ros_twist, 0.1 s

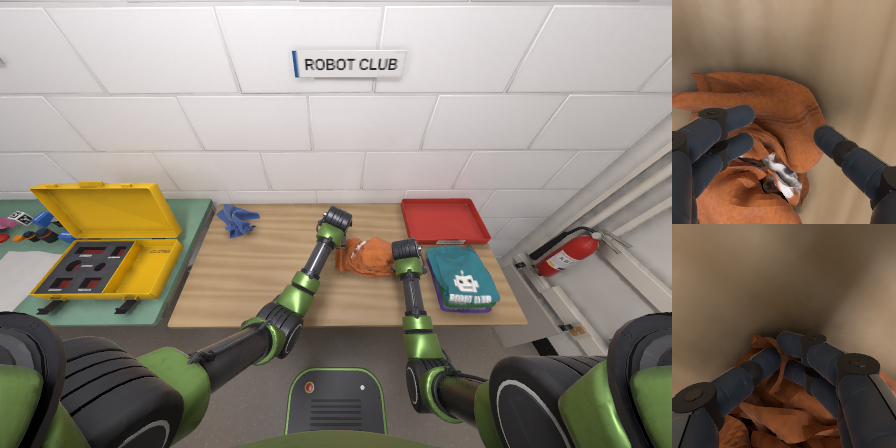R 523 -257 18, 0 7 -100, -65 76 5, 0, tips 0 -10 145, 12 3 147, -12 5 147. L 627 -23 87, 3 -5 -100, 100 -9 4, 44, tips 0 31 145, 12 -30 147, -12 -30 147. Base. Head 0 52. Camera 108 0 856, 61 0 -79, 0 -100 0

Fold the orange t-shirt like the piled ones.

right_twist: {linear: {x: 0.000, y: 0.000, z: 0.000}, angular: {x: 0.00, y: 0.00, z: 0.00}}
right_gripper: {position: 0.000}
right_thumb: {thumb_x: 0.000, thumb_y: 0.000, thumb_z: 0.000}
right_index: {index_x: 0.000, index_y: 0.000, index_z: 0.000}
right_middle: {middle_x: 0.000, middle_y: 0.000, middle_z: 0.000}
left_twist: {linear: {x: -0.002, y: 0.003, z: -0.043}, angular: {x: 0.01, y: 0.01, z: -0.05}}
left_gripper: {position: 0.044}
left_thumb: {thumb_x: 0.000, thumb_y: 0.000, thumb_z: 0.000}
left_index: {index_x: 0.000, index_y: 0.000, index_z: 0.000}
left_middle: {middle_x: 0.000, middle_y: 0.000, middle_z: 0.000}
cmd_vel: {linear: {x: 0.000, y: 0.000}, angular: {z: 0.00}}
head: {pan: 0.00, tilt: 0.00}
